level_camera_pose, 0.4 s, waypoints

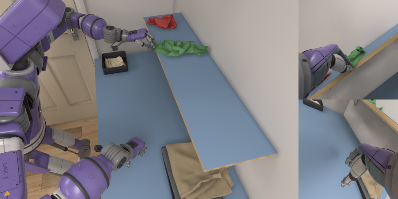R -85 779 358, 0 100 0, 54 0 84, 48, tips 9 -4 124, 22 59 126, 4 58 125, -13 59 121. L 0 591 865, 70 72 2, -72 70 1, 0, tips 15 -40 125, 22 -51 126, 4 -49 127, -13 -47 122. Base. Camera 1700, -2 76 65, 100 3 0
R479695339500600500554500584048t500500500i500500500m500500500r500500500 L500648466570572502428570501000t500500500i500500500m500500500r500500500 B500500500

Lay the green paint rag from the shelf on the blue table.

R479695341496600504560500580044t506511500i499506500m500507500r500507500 L498643466566575502425566501000t502481493i499511496m501506497
